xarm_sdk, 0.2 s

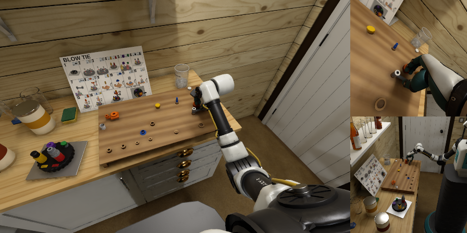R 547 -350 1005, 1 0 -100, 100 -4 1, 24, tips 15 27 124, 23 67 126, 6 65 125, -10 40 66, -21 39 60. Base. Head -21 48. Camera 65 -33 1548, 62 -24 -75, -36 -93 0
arm.set_servo_cartesian([547.1, -349.7, 1005.0, 179.3, 0.1, 87.9])
arm.set_gripper_position(214)
arm.move_thumb(15.3, 26.9, 124.2)
arm.move_index(23.4, 66.9, 125.6)
arm.move_middle(6.0, 65.2, 124.7)
arm.move_ring(-9.8, 39.9, 66.4)
arm.move_little(-21.4, 38.8, 59.8)
base.move(0.0, 0.0, 0.0)
head.move(-21.0, 48.1)

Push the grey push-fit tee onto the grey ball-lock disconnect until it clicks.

arm.set_servo_cartesian([543.0, -349.1, 983.6, 179.7, 0.0, 87.9])
arm.set_gripper_position(153)
arm.move_thumb(15.4, 31.9, 124.2)
arm.move_index(23.4, 60.9, 124.6)
arm.move_middle(6.0, 61.2, 124.8)
arm.move_ring(-9.6, 40.0, 65.9)
arm.move_little(-20.7, 38.9, 59.3)
